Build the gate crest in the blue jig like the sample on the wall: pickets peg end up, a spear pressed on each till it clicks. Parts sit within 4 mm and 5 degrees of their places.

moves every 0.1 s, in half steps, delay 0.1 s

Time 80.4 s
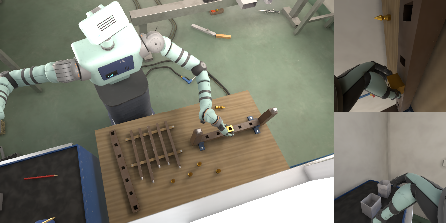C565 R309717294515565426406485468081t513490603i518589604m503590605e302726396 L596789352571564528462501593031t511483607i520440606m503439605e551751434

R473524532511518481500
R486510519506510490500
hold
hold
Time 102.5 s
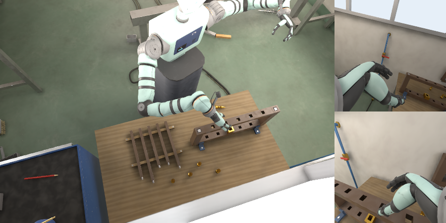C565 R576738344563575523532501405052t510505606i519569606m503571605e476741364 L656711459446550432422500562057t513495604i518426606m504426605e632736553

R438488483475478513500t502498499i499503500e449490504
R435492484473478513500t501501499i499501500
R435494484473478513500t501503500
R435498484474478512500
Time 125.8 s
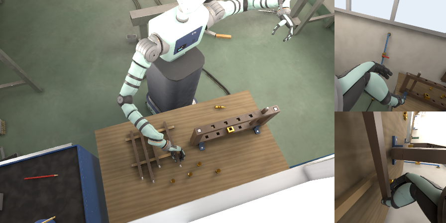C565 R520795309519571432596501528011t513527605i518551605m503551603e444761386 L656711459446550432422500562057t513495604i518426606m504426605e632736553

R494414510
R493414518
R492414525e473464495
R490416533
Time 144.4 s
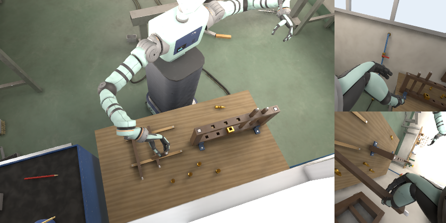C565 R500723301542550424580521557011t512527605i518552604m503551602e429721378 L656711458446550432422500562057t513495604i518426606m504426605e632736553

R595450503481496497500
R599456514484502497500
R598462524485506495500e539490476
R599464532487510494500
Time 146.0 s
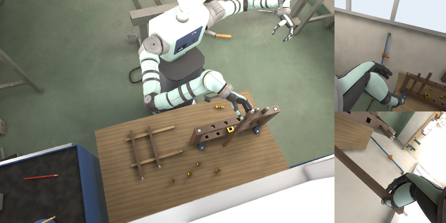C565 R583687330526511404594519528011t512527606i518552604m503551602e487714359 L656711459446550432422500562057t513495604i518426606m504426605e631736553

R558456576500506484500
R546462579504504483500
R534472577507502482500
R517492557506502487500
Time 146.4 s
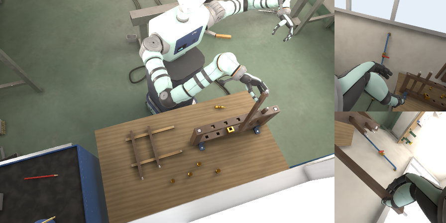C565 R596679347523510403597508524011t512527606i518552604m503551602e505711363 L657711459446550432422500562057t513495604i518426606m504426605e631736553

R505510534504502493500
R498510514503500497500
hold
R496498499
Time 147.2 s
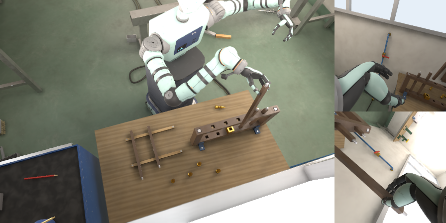C565 R598681353523512403597503523011t512527606i518552604m503551602e510712365 L656711459446550432422500562057t513495604i518426606m504426605e631736553

R494494500510502506500
R493494502510502506500
R493494502509500505500
R494494500507500504500
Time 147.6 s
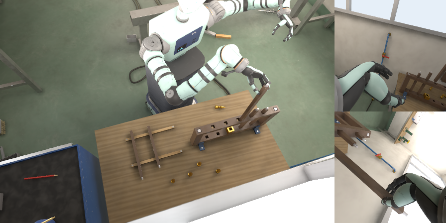C565 R597680354522520404597505523011t512527606i518552604m503551602e512710365 L656711459446550432422500562057t513495604i518426606m504426605e631736553

hold
R497500500
R496502502
R496502502
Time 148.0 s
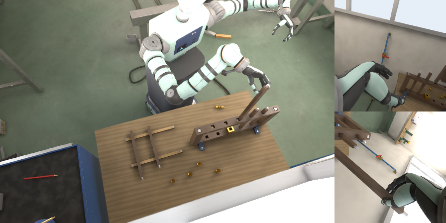C565 R597681354521523405597506523011t512527606i518552604m503551602e512709366 L656711459446550432422500562057t513495604i518426606m504426605e631736553

R496502499
hold
R496498502
hold
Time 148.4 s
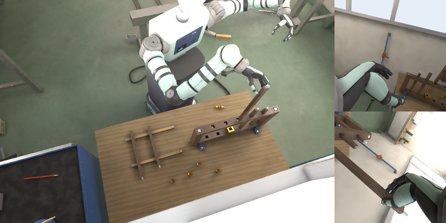C565 R597682353521523405597506523011t512527606i518552604m503551602e512710365 L656711459446550432422500562057t513495604i518426606m504426605e631736553

R496498502
hold
hold
hold
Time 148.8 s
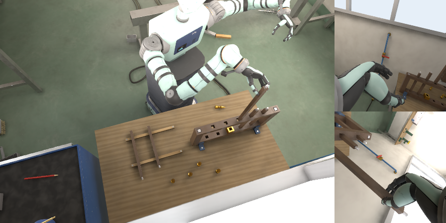C565 R597682354521523405597506523011t512527606i518552604m503551602e512710365 L656711459446550432422500562057t513495604i518426606m504426605e631736553

R494496500
hold
R494496500
hold
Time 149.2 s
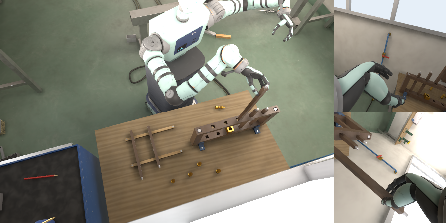C565 R597682353521523405597506523011t512527606i518552604m503551602e512710365 L656711459446550432422500562057t513495604i518426606m504426605e631736553

hold
R493498502
R492500503
R493502502
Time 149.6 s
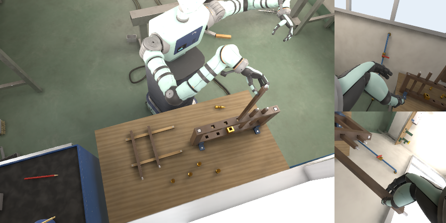C565 R597682354521523405597506523011t512527606i518552604m503551602e511710365 L656711459446550432422500562057t513495604i518426606m504426605e631736553

R493506502
R494510500
R496510502
R496506502
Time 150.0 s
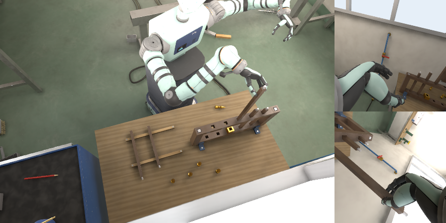C565 R596684354521523405597506523011t512527606i518552604m503551602e510711365 L656711459446550432422500562057t513495604i518426606m504426605e631736553

hold
hold
hold
R497512500
R500532500
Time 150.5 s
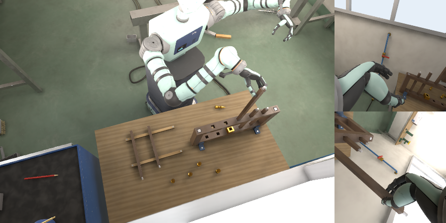C565 R596685354521523405597506523011t512527606i518552604m503551602e510712365 L656711459446550432422500562057t513495604i518426606m504426605e631736553

R501548498
R501560498
R501570498
R500574500
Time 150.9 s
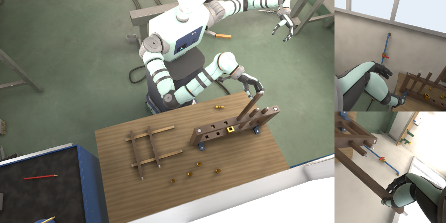C565 R597695354521523405597506523011t512527606i518552604m503551602e508719364 L656711459446550432422500562057t513495604i518426606m504426605e631736553

R499576502502500501500
R497572500
R497556500500500500500
R496536502
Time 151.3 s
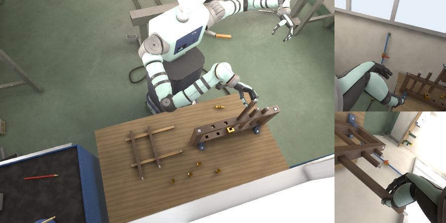C565 R598712353521524405597506523011t512527605i518552604m503551602e505730365 L656711459446550432422500562057t513495604i518426606m504426605e631736553

R496516502
hold
R497498500
hold
hold
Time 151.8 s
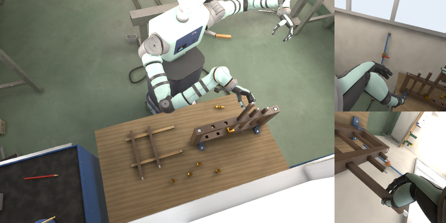C565 R598718353521523405597506523011t512527605i518552604m503551602e504733365 L656711459446550432422500562057t513495604i518426606m504426605e631736553

R497500500
R499504502499500502500
R499510502
R497514500
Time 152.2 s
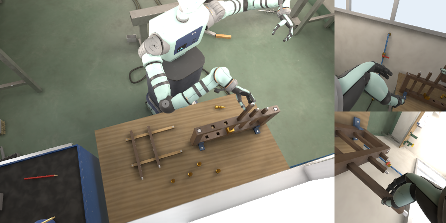C565 R598719353521523405597507523011t512527605i518552604m503551602e504733366 L656711459446550432422500562057t513495604i518426606m504426605e631736553

R496520502
R496524502
R497526500501500498500
R497526500
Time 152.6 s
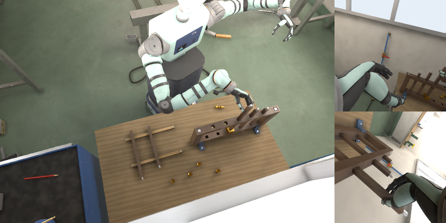C565 R598725354521523405597507523011t512527605i518552604m503551602e503736366 L656711459446550432422500562057t513495604i518426606m504426605e631736553

R496532502
R496538502
R497532500
R497524500
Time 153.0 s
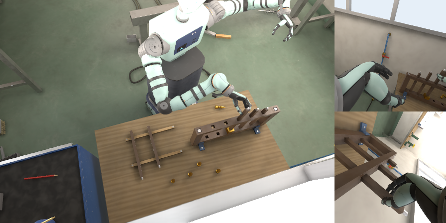C565 R598733354521523405597507523011t512527606i518552604m503551602e501741367 L656711459446550432422500562057t513495604i518426606m504426605e631736553

R496512502
hold
hold
hold
R497498500t500509498i500496499m500496499
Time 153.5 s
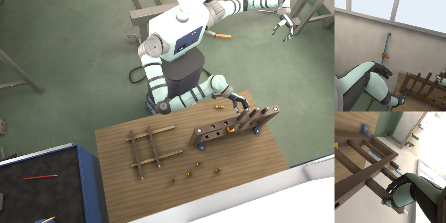C565 R598735354521523405597506523012t512527606i518552604m503551602e500743368 L656711459446550432422500562057t513495604i518426606m504426605e631736553

Rt500503499i500499499m500499499
R496496505t500499500i500501500m500501500
R496496507t500499500i500502500
R493492518t500499499i500502500m500502500
R488486529502500501500t500498499i500503500m500503500
R472478539504500501500t500494500i500506501m500506501
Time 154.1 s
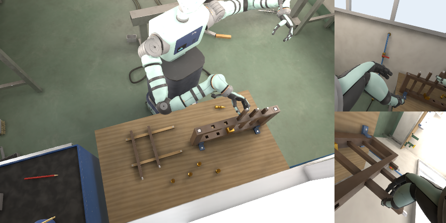C565 R597735356521523405597507523015t512525606i518553604m503552602e501743368 L656711459446550432422500562057t513495604i518426606m504426605e632736553

R450476539510498501500t501491500i500508501m500509502
R425484507520494501500t501494500i500505501m501507502e446498483
R404492470527494502500t501497499m501503501e404486473
R396500450529496504500m501500501
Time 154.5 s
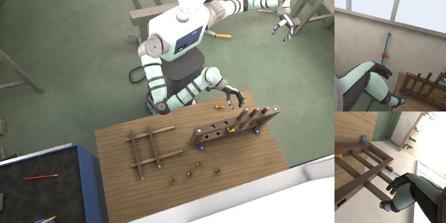C565 R588731362523531408596506526030t512518605i518561605m503561604e495744367 L657711459446550432422500562057t513495604i518426606m504426605e632736553

R397504445526496504500
R398508449523498504500
R400512451520500504500i499500500
R400518451519500503500
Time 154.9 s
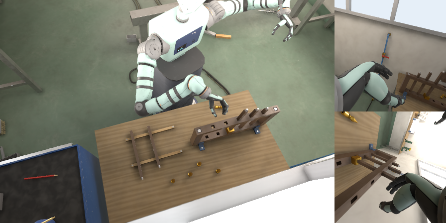C565 R566733351525549417595502530031t513518604i518561605m504561605e469739364 L656711459446550432422500562057t513495604i518426606m504426605e631736553

R400522451516502503500e388480533
R401524452513502503500e398478539
R402528455513502503500e403476546
R402530458511502502500e412476551
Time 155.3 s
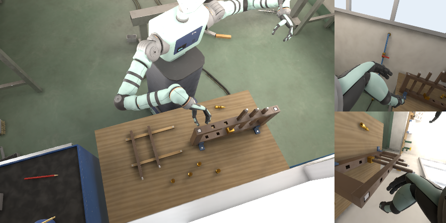C565 R544739341524560423595501530031t513518604i517561605m504561605e444734371 L656711459446550432422500562057t513495604i518426606m504426605e632736553

R403532459509502502500e423478553
R405536460507502504500e434486552
R405540460507502504500e447496549
R406544462507502504500e457510547
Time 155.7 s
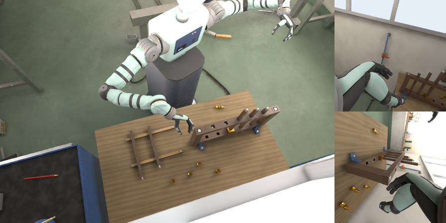C565 R523747332522566428596500529031t513518604i517561605m504561605e426730383 L656711459446550432422500562057t513495604i518426606m504426605e632736553

R408546463506502502500
R408548463503502503500
R408552463503502503500
R409554464503502503500
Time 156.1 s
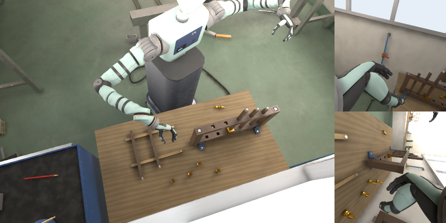C565 R503757324521569431596500529031t513518604i517561605m504561605e418734393 L656711459446550432422500562057t513495604i518426606m504426605e632736553

R412558464503500503500
R416560462503500503500
R419562462
R423566460
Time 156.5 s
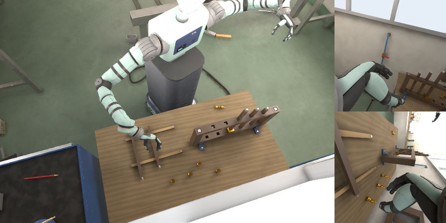C565 R483769315520570432596500529031t513518604i517561605m504561605e417742399 L656711459446550432422500562057t513495604i518426606m504426605e632736553

R427570459
R442570458
R459566459
R479554466
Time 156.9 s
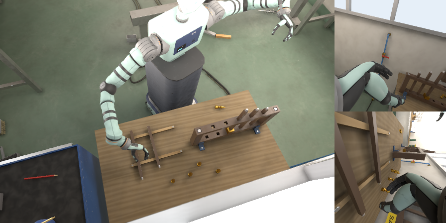C565 R467784306520571432596500528031t513518604i517561605m504561605e422750397 L656711459446550432422500562057t513495604i518426606m504426605e632736553

R494538476
R502518489
R503504500
hold
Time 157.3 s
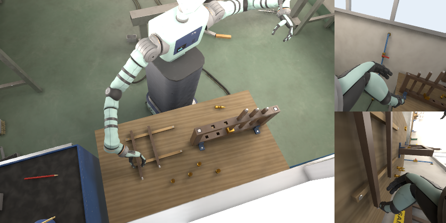C565 R464792300520571432596500528031t513518604i517561605m504561605e429754392 L656711458446550432422500562057t513495604i518426606m504426605e632736553

hold
R502498501
hold
R502498501
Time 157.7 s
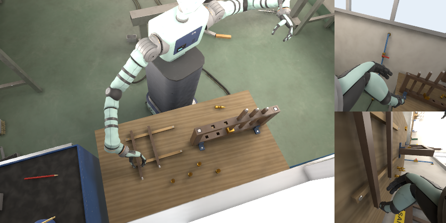C565 R464793300520571432596500528031t513518604i517561605m504561605e429754393 L656711459446550432422500562057t513495604i518426606m504426605e632736553

R503498500
hold
hold
R501506496
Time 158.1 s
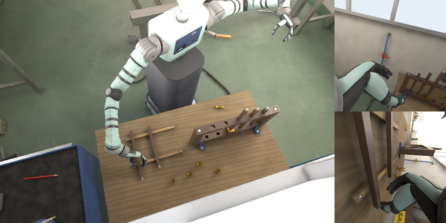C565 R465793300520571432596500528031t513518604i517561605m504561605e429754392 L656711459446550432422500562057t513495604i518426606m504426605e632736553

R505518488
R506524481
R505526478
R506522481498500499500
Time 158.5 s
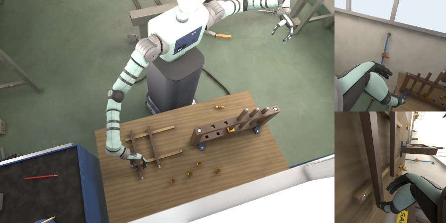C565 R466797297520571432596500528031t513518604i517561605m504561605e433755389 L656711459446550432422500562057t513495604i518426606m504426605e632736553

R505514485
R501506493500500500500
hold
hold
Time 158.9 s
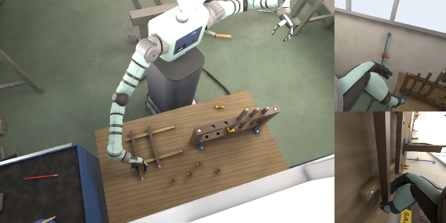C565 R467801294521571432596500529031t513518604i517561605m504561605e439756385 L656711458446550432422500562057t513495604i518426606m504426605e632736553

hold
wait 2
R497496503
hold
hold
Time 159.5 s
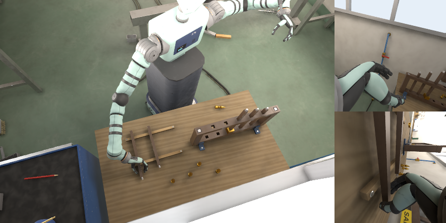C565 R466801294520571432596500529031t513518604i517561605m504561605e438756385 L656711458446550432422500562057t513495604i518426606m504426605e632736553

hold
Rt500506501i501497501m499496501
Rt500507500i501493499m499493498
Rt500508500i501493499m500493498
Rt501509499i500493498m500493497
Rt501509499i500493498m500494498
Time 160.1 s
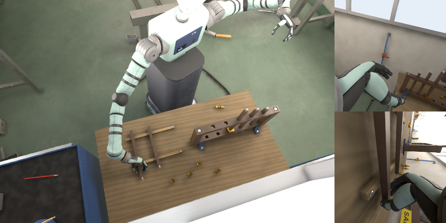C565 R466801294520571432596500529019t513523605i518555605m503555604e438756386 L656711459446550432422500562057t513495604i518426606m504426605e632736553

Rt501509498i500494498m500494498
Rt501511497i500494498
Ri500494498m501495498
Rt500511497
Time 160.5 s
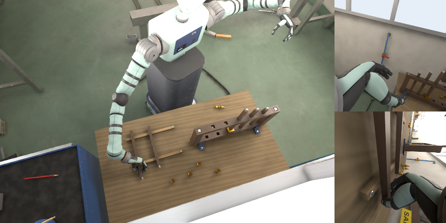C565 R466801294520571432596500529012t513527605i519552604m503551603e438756386 L656711459446550432422500562057t513495604i518426606m504426605e632736553

Rt499511497i499494498
hold
hold
R500480503
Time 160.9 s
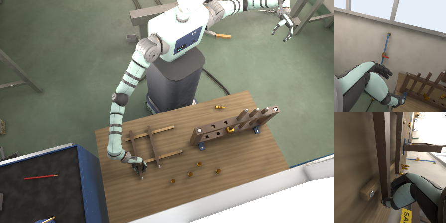C565 R466801294520571432596500529012t513527605i519551604m504551603e438756386 L656711459446550432422500562057t513495604i518426606m504426605e632736553

R500458500
R499436502
R498420506
R497412513
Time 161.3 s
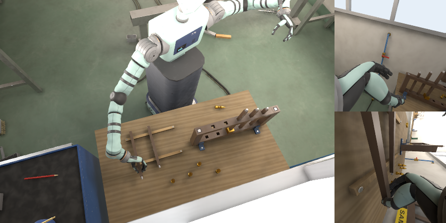C565 R466793294520571432596500528012t512527605i518551604m504551603e435753386 L656711458446550432422500562057t513495604i518426606m504426605e632736553

R493412520
R491414526e456458517
R490418533e455456522
R488422542
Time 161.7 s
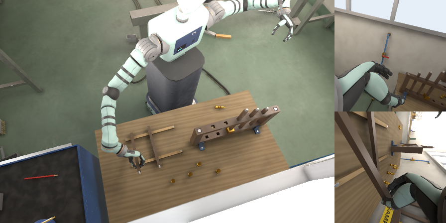C565 R465774297520571432596500528012t512527605i518551604m504551602e426745390 L656711458446550432422500562057t513495604i518426606m504426605e632736553

R486424546
R489426546501498498500
R501426538500494500500
R530428508500484503500
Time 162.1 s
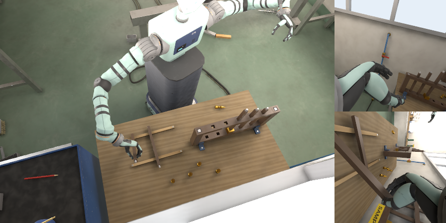C565 R463758307520571432596500529012t512527605i518551604m504551602e416737397 L656711459446550432422500562057t513495604i518426606m504426605e632736553

R559432477502476504500
R575436465500474506500
R581438467499474507500
R583436477498478506500
